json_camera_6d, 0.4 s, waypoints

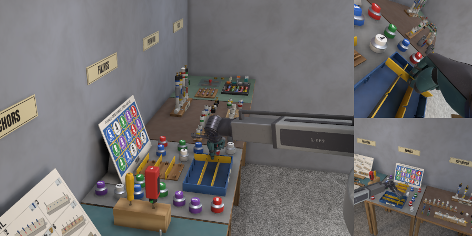R 162 173 1696, 4 92 39, 16 -39 90, 0, tips 15 41 122, 24 55 121, 6 54 123, -8 28 65, -17 31 56. Base. Camera 1639, -1 -93 -36
{"arm": {"position": [0.162, 0.173, 1.696], "rotation": [-0.986, -0.027, 0.166, 0.163, -0.395, 0.904], "gripper": 0.000, "thumb": [0.015, 0.041, 0.122], "index": [0.024, 0.055, 0.121], "middle": [0.006, 0.054, 0.123], "ring": [-0.008, 0.028, 0.065], "little": [-0.017, 0.031, 0.056]}, "base": [0.000, 0.000, 0.000]}

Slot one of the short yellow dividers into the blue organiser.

{"arm": {"position": [0.161, 0.174, 1.697], "rotation": [-0.986, -0.027, 0.166, 0.163, -0.395, 0.904], "gripper": 0.000, "thumb": [0.016, 0.054, 0.117], "index": [0.023, 0.050, 0.119], "middle": [0.006, 0.047, 0.119], "ring": [-0.008, 0.028, 0.064], "little": [-0.017, 0.031, 0.057]}, "base": [0.000, 0.000, 0.000]}
